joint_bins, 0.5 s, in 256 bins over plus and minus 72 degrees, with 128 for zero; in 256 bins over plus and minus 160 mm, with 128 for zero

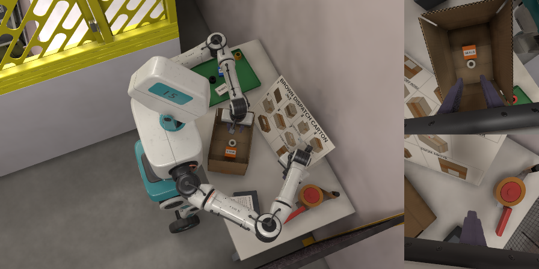R joints 98 52 -101 97 -86 85 24, 481 -280 167, 0 0 -100, 34 -94 0, 0. L joints 97 13 -91 110 95 -91 -22, 345 4 199, 4 6 -100, -87 49 -1, 43. Torso joints 383. Base. Camera 3 -551 1664, 12 37 -92, 94 -33 -1

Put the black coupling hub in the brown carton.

128 128 128 128 128 128 128 0 132 157 137 146 133 118 99 86 128 128 128 128
